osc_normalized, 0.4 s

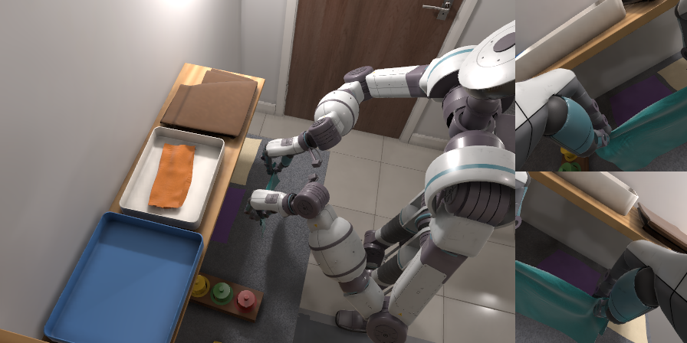R 532 -13 247, 15 6 -99, 99 0 15, 0, tips 19 48 154, 30 64 155, 5 63 155. L 535 172 248, 16 -6 -98, -99 0 -16, 0, tips 20 -47 153, 29 -58 153, 6 -61 153. Base. Camera 420 898 1522, 10 -57 -82, -97 -23 4

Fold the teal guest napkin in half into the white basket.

[0.064, 0.084, 0.202, -0.008, -0.043, -0.001, 1.00, 0.000, 0.000, 0.000, 0.000, 0.000, 0.000, 0.000, 0.000, 0.000, 0.062, 0.086, 0.205, -0.002, -0.039, -0.002, 1.00, 0.000, 0.000, 0.000, 0.000, 0.000, 0.000, 0.000, 0.000, 0.000, 0.000, 0.000, 0.000]
